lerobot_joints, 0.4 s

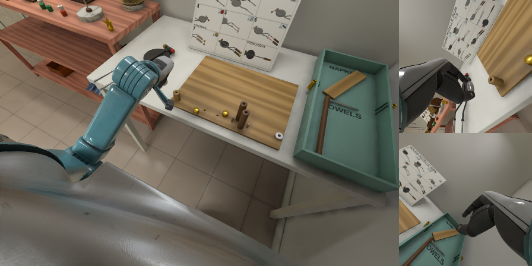R joints 51 24 -8 111 30 -80 8, 624 -241 290, 49 11 -87, 84 19 50, 12, tips 15 28 124, 15 67 126, 6 44 74. L joints 13 26 -6 135 -5 -88 10, 479 336 120, 25 39 -89, -96 -1 -27, 11, tips 15 -28 124, 15 -64 126, 6 -45 64. Torso joints 275. Base. Head 26 59. Camera 141 30 514, 46 23 -86, 45 -90 0
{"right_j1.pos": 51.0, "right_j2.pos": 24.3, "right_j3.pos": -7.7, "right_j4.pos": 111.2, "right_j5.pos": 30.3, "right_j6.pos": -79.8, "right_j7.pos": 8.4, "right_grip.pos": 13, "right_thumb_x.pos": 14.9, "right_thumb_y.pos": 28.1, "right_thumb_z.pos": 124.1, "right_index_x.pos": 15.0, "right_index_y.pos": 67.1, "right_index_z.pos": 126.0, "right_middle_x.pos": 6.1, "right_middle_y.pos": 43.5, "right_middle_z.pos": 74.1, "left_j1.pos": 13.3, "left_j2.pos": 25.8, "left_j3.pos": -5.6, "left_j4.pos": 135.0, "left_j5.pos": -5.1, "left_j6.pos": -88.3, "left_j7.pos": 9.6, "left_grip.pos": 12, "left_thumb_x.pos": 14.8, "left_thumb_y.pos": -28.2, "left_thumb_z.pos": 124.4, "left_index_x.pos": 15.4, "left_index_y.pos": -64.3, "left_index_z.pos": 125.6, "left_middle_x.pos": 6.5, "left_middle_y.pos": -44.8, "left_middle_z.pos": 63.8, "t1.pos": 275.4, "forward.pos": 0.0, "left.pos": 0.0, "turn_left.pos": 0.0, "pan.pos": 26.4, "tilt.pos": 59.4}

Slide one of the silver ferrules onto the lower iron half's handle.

{"right_j1.pos": 51.0, "right_j2.pos": 24.3, "right_j3.pos": -7.7, "right_j4.pos": 111.1, "right_j5.pos": 30.3, "right_j6.pos": -79.8, "right_j7.pos": 8.4, "right_grip.pos": 13, "right_thumb_x.pos": 14.9, "right_thumb_y.pos": 28.0, "right_thumb_z.pos": 124.8, "right_index_x.pos": 15.6, "right_index_y.pos": 66.8, "right_index_z.pos": 126.0, "right_middle_x.pos": 6.0, "right_middle_y.pos": 43.9, "right_middle_z.pos": 74.0, "left_j1.pos": -0.2, "left_j2.pos": 22.9, "left_j3.pos": 22.2, "left_j4.pos": 137.7, "left_j5.pos": 9.4, "left_j6.pos": -79.0, "left_j7.pos": 19.7, "left_grip.pos": 0, "left_thumb_x.pos": 15.8, "left_thumb_y.pos": -42.8, "left_thumb_z.pos": 120.3, "left_index_x.pos": 17.5, "left_index_y.pos": -49.6, "left_index_z.pos": 121.5, "left_middle_x.pos": 6.5, "left_middle_y.pos": -44.8, "left_middle_z.pos": 62.8, "t1.pos": 275.4, "forward.pos": 0.0, "left.pos": 0.1, "turn_left.pos": 0.0, "pan.pos": 26.4, "tilt.pos": 59.4}
